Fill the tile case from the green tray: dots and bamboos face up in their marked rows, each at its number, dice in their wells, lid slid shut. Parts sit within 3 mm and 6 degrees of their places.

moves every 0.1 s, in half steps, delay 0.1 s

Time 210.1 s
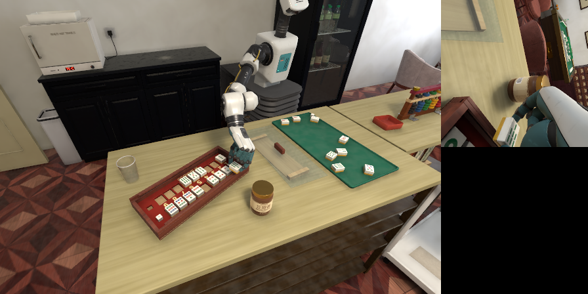C537 R506630403462588471573509432021t515522624i516571626m506545563r490542556l478542551e508612506

R424496506500504500500
R458496505
R483494504
hold
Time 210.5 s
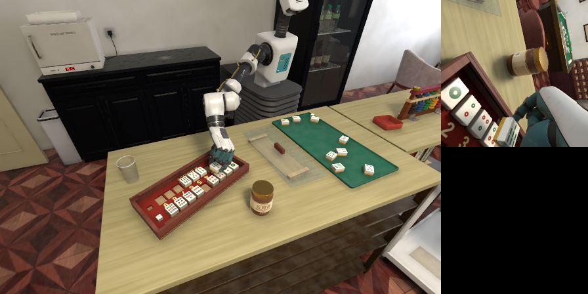C537 R493630404462588472571509430021t515522624i516571626m506545563r490542556l478542551e504608507

hold
R502496504
B500497500
B498491500
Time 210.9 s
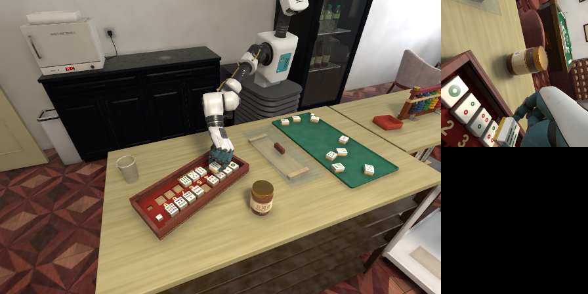C537 R493630403462588472571509430021t515522624i516571626m506545563r490542556l478542551e504608507

B496481499
B494471499
B493463498
B492458498
